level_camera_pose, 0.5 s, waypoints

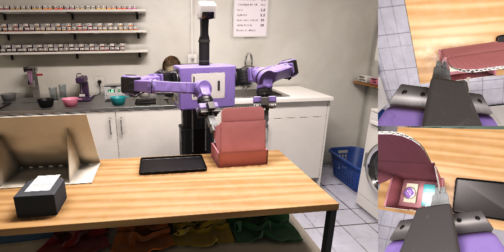R 102 375 1215, 23 75 -62, -92 -4 -38, 2. L 323 358 1221, -1 94 -34, -98 5 17, 2. Base. Camera 1384, 0 28 96, 100 1 0
R526594554523575438408496462002 L581590555499594466402505517002 B500500500

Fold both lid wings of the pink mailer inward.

R531599560504554416400504498000 L577594561510581442403496477000
